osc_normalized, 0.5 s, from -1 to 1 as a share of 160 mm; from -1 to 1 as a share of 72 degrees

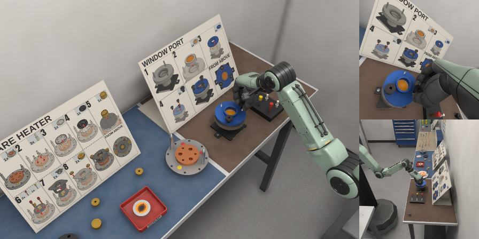R 689 49 997, 0 0 -100, 98 -19 0, 18, tips 19 38 148, 30 75 150, 8 75 149, -13 52 67. Camera 90 686 1899, 55 -34 -76, -53 -85 0

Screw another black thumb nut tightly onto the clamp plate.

[-0.003, -0.003, -0.028, 0.000, 0.000, 0.000, 0.97, 0.001, 0.023, -0.007, -0.001, -0.006, -0.002, 0.000, -0.010, -0.003, 0.000, 0.000, 0.000]
